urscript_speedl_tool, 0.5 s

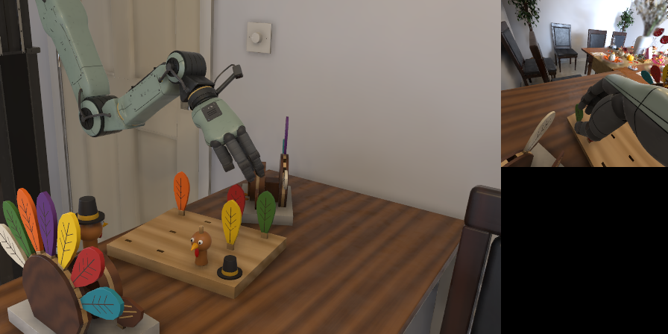R 14 317 945, 47 88 5, 19 -4 -98, 27, tips 19 33 148, 31 79 150, 8 79 150, -13 48 79. Camera 477, 1 32 95, 100 -4 0

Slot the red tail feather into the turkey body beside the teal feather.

speedl(in_tool([-0.040, -0.001, -0.016, -0.32, 0.01, 0.60]), a=5)
rq_move(194)
set_thumb([0.000, 0.000, 0.000])
set_index([0.000, 0.000, 0.000])
set_middle([0.000, 0.000, 0.000])
set_ring([0.000, 0.000, 0.000])
